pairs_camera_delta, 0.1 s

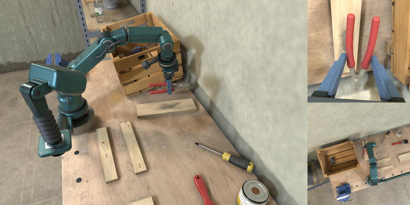R 62 -68 957, 8 58 81, -14 -80 58, 50. Camera 682, -3 -77 -64

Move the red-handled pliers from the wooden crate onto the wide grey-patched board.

position x=+9 y=+33 z=+13 rotation rx=-12.0 ry=+0.7 rz=-1.1 grip=-10
